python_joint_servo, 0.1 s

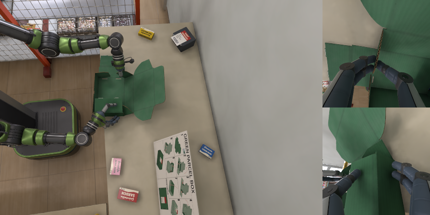R joints 10 2 89 94 -64 59, 641 -139 875, 74 46 -49, -4 -70 -71, 67, tips 0 -42 145, 12 41 147, -12 41 147. L joints -4 40 62 40 -96 99, 696 107 879, 2 0 -100, -2 -100 0, 0, tips 0 6 145, 12 -8 146, -12 -10 146. Torso joints 596. Base. Camera 749 -535 2103, 12 30 -95, 99 -14 8
right.servo_j([0.177, 0.042, 1.553, 1.649, -1.113, 1.025])
right.gripper.move(0.067)
right.move_thumb(0.000, -0.042, 0.145)
right.move_index(0.012, 0.041, 0.147)
right.move_middle(-0.012, 0.041, 0.147)
left.servo_j([-0.071, 0.693, 1.076, 0.700, -1.674, 1.723])
left.gripper.move(0.000)
left.move_thumb(0.000, 0.006, 0.145)
left.move_index(0.012, -0.008, 0.146)
left.move_middle(-0.012, -0.010, 0.146)
torso.move(0.596)
base.move(0.000, 0.000, 0.000)

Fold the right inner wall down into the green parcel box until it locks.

right.servo_j([0.176, 0.042, 1.554, 1.646, -1.113, 1.026])
right.gripper.move(0.064)
right.move_thumb(0.000, -0.040, 0.145)
right.move_index(0.012, 0.042, 0.147)
left.servo_j([-0.071, 0.643, 1.161, 0.699, -1.664, 1.714])
left.move_thumb(0.000, -0.014, 0.134)
left.move_index(0.012, 0.008, 0.139)
left.move_middle(-0.012, 0.005, 0.139)
